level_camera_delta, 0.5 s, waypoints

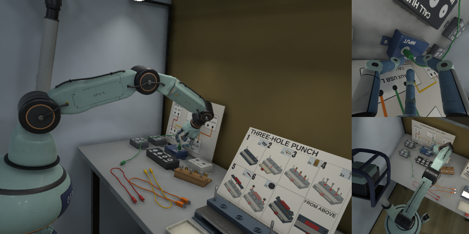R 69 447 1326, -34 79 52, -43 -62 66, 25, tips 0 -21 146, 18 10 146, -18 10 146. Base. Camera 539, 2 23 97, 100 -7 0

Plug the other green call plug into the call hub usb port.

R471454472469521515501t500500500i500500500m500500500 B500500500
